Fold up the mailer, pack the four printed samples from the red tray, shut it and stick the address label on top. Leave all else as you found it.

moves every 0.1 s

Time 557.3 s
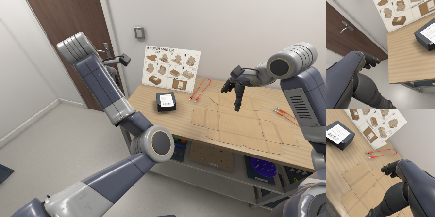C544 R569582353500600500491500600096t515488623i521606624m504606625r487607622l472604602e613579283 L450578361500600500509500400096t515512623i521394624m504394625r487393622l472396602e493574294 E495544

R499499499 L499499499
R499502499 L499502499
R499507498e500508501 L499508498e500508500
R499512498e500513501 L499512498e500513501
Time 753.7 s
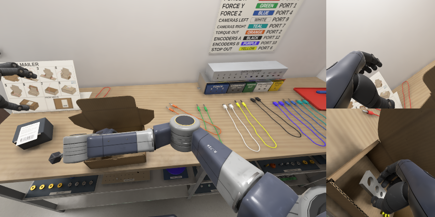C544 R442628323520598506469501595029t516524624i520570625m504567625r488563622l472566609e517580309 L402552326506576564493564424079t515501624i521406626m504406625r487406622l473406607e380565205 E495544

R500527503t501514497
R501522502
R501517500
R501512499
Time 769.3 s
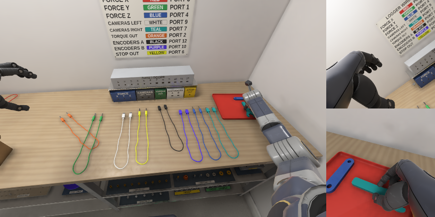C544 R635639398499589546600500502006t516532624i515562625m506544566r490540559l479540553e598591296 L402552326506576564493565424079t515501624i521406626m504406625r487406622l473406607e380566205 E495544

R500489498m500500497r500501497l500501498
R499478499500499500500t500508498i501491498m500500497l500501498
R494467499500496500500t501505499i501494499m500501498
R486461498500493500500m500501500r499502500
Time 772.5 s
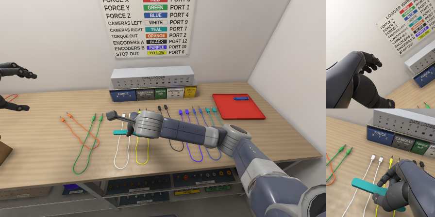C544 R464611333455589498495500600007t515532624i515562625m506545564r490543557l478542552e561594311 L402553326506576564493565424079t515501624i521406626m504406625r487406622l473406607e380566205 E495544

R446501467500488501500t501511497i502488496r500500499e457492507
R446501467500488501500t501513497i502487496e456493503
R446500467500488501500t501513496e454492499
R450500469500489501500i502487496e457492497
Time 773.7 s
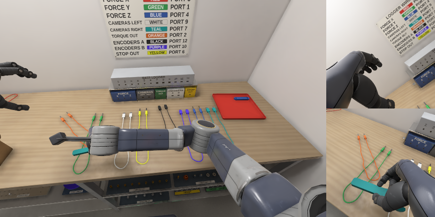C544 R431611314456589486471501596007t515531624i515562625m506545564r490543557l478541552e535589312 L402552326506576564493565424079t515501624i521406626m504406625r487406622l473406607e380565205 E495544

B499512500
B499518500
B499523500
B499529500
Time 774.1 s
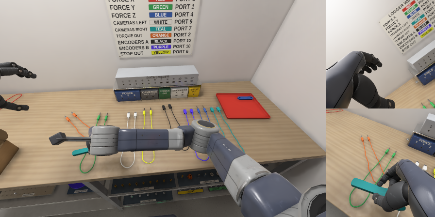C544 R431611314456589486471501596007t515531623i516563626m506545564r490542558l479541552e536589313 L402552326505576564493565424079t515501624i521406626m504406625r487406622l473406607e381565205 E495544

B498534500
B498539499
B498543499
B498548500
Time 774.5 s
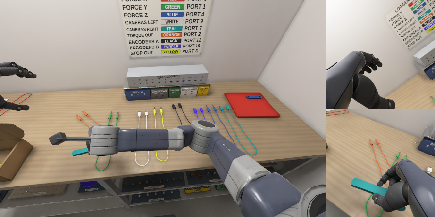C544 R431611314456589486471501596007t515531623i516563626m506545564r490542558l479541552e537589313 L402552326505576564493565424079t515501624i521406626m504406625r487406622l473406607e382565206 E495544

B498552500
B497555500
B497557500
B497559499
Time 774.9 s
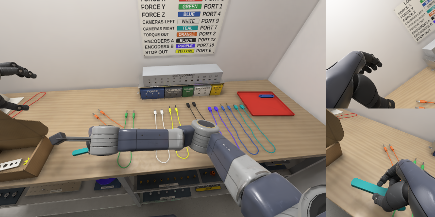C544 R431611314456589486471501596007t515531623i516563626m506545564r490542558l479541552e538589313 L402552326506576564493565424079t515501624i521406626m504406625r487406622l473406607e383565206 E495544

B497561499
Rt501505499i500493498m500500501l500500501 B497562500
B497562500
B497562499
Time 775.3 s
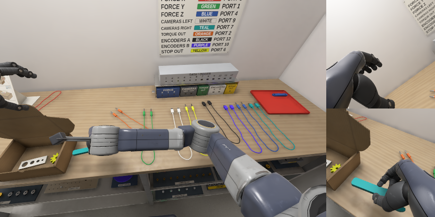C544 R431611314457589486471501596007t516531624i515562626m507544565r490542558l478541553e538589313 L402552326506576564493565424079t515501624i521406626m504406625r487406622l473406607e384565206 E495544

B497562499
B497561500
B498558500
B498556500
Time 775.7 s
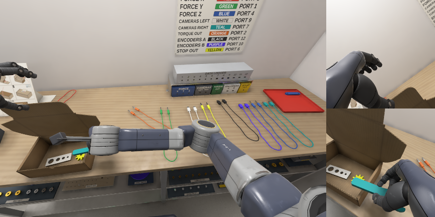C544 R431611314457589486471501596007t516531624i515562626m507544565r490542558l478541553e535589313 L402552326506576564493565424079t515501624i521406626m504406625r487406622l473406607e381565206 E495544

B497553500
B497549499
B498545499
B498541500
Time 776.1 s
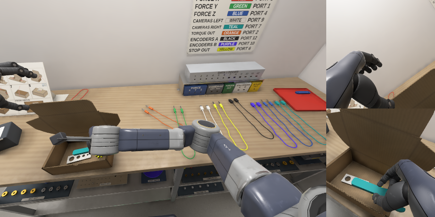C544 R431611314457589486471501596007t516531624i515562626m507544565r490542558l478541553e536589313 L402552326506576564493565424079t515501624i521406626m504406625r487406622l473406607e381565206 E495544

B498537500
B499532500
B499526500
B499520500
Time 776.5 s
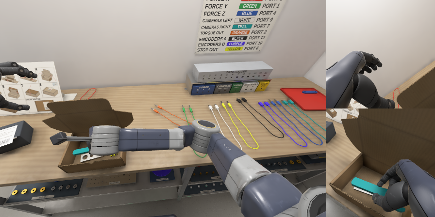C544 R432612314457589486471501596007t516531624i515562626m507544565r490542558l478541553e537589313 L402552326506576564493565424079t515501624i521406626m504406625r487406622l473406607e382565206 E495544

B499514500
B500508500
hold
hold
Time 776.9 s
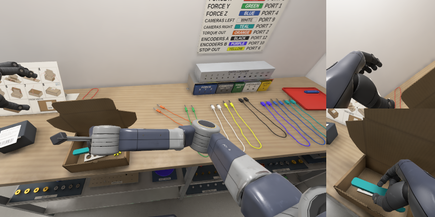C544 R432611314456589486471501596007t516531624i515562626m507544565r490542558l478541553e536589313 L402552326506576564493565424079t515501624i521406626m504406625r487406622l473406607e380565206 E495544

hold
hold
hold
R495514511
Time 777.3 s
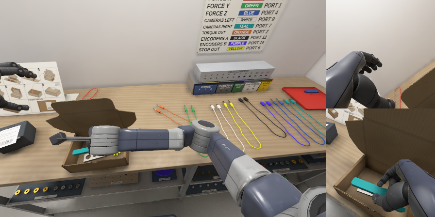C544 R431612314456589486471500596007t516531624i515562625m507544565r490542558l478541553e535589312 L402552326506576564493565424079t515501624i521406626m504406625r487406622l473406607e380565205 E495544

R492529522501501500500
R495536519t501506499
R498536511t501508498i501492497m500500499l500500499e504513494
R500533506t501509498i501490497r499501499e504511495
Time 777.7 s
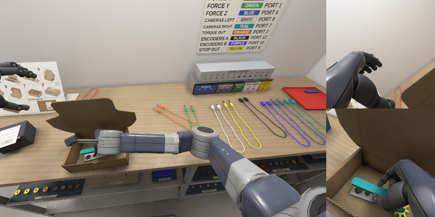C544 R428628322457589487472500596007t516531624i515562625m507544565r490542558l478541552e536594310 L402552326506576564493565424079t515501624i521406626m504406625r487406622l473406607e380565205 E495544

R501527503t501511497i502489497m500500498e503510495
R501521501t501509498i501491498r500501498l500500499
R501514500t501505499i501495499r500500499
R501507499m500500501l501500500
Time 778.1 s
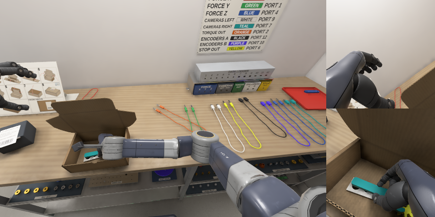C544 R428636322456589487472500596007t516531624i515562626m507544563r490543556l478541551e537598308 L402552326506576564493565424079t515501624i521406626m504406625r487406622l473406607e380565205 E495544

R502502499r500499501l501500501
Rm500500502 L502499499
R501499499
Rt500504499i500496499
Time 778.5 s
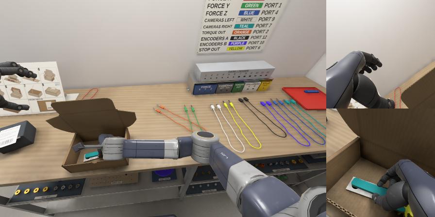C544 R428637322456589487472500596007t516531624i516562626m507544565r490542557l478541552e537599308 L402552326506576564493565424079t515501624i521406626m504406625r487406622l473406607e380565205 E495544

Rt500501500i500499500m500500499
Rt500499500i500501500
Rt500498500i500502500
Rt500497500i500503500
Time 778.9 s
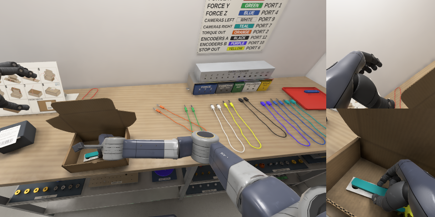C544 R428636322456589487472500596010t516529624i515564626m507544564r490542557l478541552e537598308 L402552326506576564493565424079t515501624i521406626m504406625r487406622l473406607e380565205 E495544

Rt500496500i500504500
Rt500492500i500509500m500500502r500500502l500498502
Rm500499507r500497504l500499503
Rm500498508r500499506l500500504
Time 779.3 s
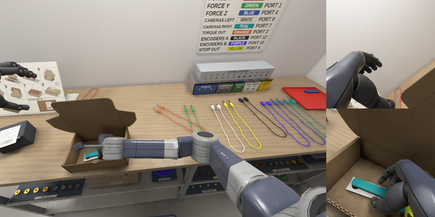C544 R428636322456589487472500596021t516522624i515572626m507543568r490540560l478540554e537598308 L402552326506576564493565424079t515501624i521406626m504406625r487406622l473406607e380565205 E495544

Rt499498500m500500507r500500504l500499503
Rr500501503l500500502
Rm500501502r500500502l500500502
Rr500500502l501500502
hold
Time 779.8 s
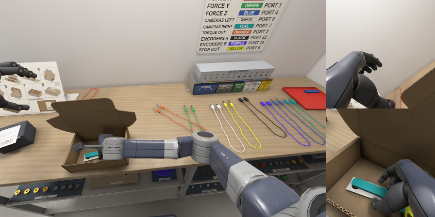C544 R428636322456589487472500596023t515520624i515573626m507544574r490541565l479540559e537598308 L402552326506576564493565424079t515501624i521406626m504406625r487406622l473406607e380565205 E495544

Rr500500501
R501497499l500499501
R501494499
R502482497
R502469495e497487507
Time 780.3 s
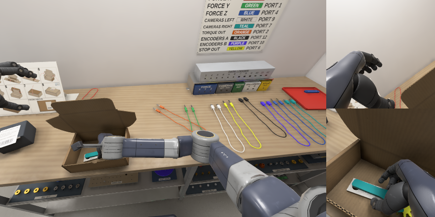C544 R428633322456589487472500596023t515520624i515573626m507544574r490541566l478539559e537597308 L402552326506576564493565424079t515501624i521406626m504406625r487406622l473406607e380565205 E495544

R504460495e497483509
R508459495e500483509
R519465497e511488509
R531474499e523495507
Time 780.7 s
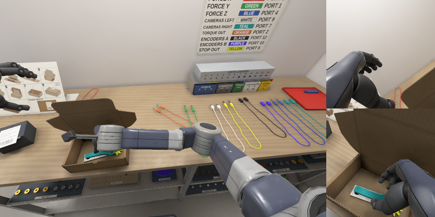C544 R432617321456589488472500596023t515520624i515573626m507544574r490541566l478539559e538591312 L402552326506576564493565424079t515501624i521406626m504406625r487406622l473406607e380565205 E495544

R546484502e538504504
R557492505e550509499
R562497506e557511493
R564498506e559511487
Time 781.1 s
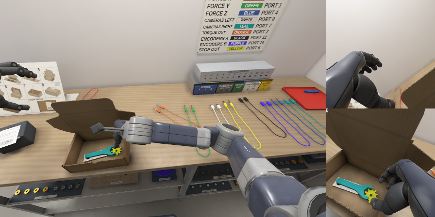C544 R455612323456589488472499596023t515520624i515573626m507544574r490541566l478539559e559594312 L402552326506576564493565424079t515501624i521406626m504406625r487406622l473406607e380565205 E495544

R565498506e560511480
R565498506e560509474
R565498507e558507468
R560499506e551505464
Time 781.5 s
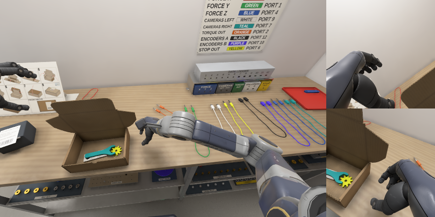C544 R483611326456589488472499596023t515520624i515573626m507544574r490541566l478539559e585598301 L402552326506576564493565424079t515501624i521406626m504406625r487406622l473406607e380565205 E495544

R537499503
R513499500
R501500500
hold
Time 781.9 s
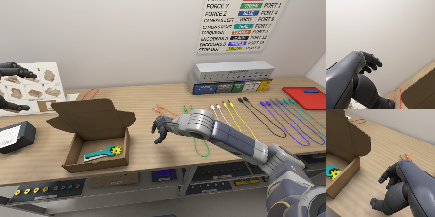C544 R492611327456589487472500596023t515520624i515573626m507544574r490541566l478539559e593599294 L402552326506576564493565424079t515501624i521406626m504406625r487406622l473406607e380566205 E495544

hold
hold
R502499499
R503499499
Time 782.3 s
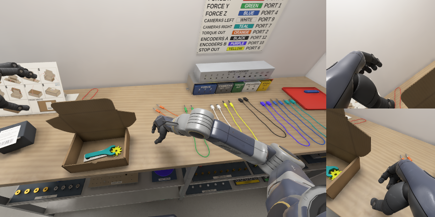C544 R492611327457589487472500596023t515520624i515573626m507544574r490541566l478539559e593599294 L402552326506576564493565424079t515501624i521406626m504406625r487406622l473406607e380565205 E495544

R502500499
hold
hold
hold
